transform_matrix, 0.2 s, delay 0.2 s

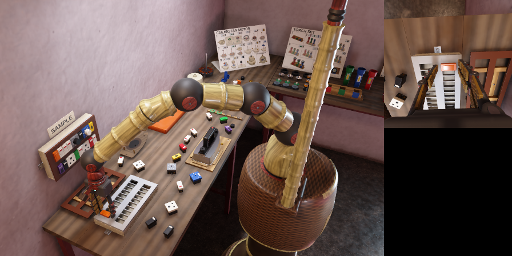R 636 429 67, 0 0 -100, 100 1 0, 58. Base. Camera -47 1026 1122, 35 -72 -61, -90 -44 0
matrix: -0.012 1.000 -0.002 0.636 1.000 0.012 -0.001 0.429 -0.001 -0.002 -1.000 0.067; gripper: 0.058
base: 0.000 0.000 0.000

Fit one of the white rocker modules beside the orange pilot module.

matrix: -0.425 0.905 0.004 0.601 0.905 0.425 0.003 0.378 0.001 0.005 -1.000 0.096
